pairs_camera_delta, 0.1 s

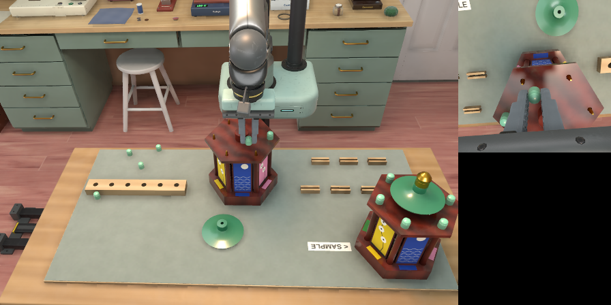R 45 -35 923, 4 74 68, -100 0 6, 15. Camera 820, -4 -74 -67

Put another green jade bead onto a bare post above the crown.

position x=+16 y=+10 z=+4 rotation rx=-0.3 ry=+0.1 rz=-0.2 grip=-15
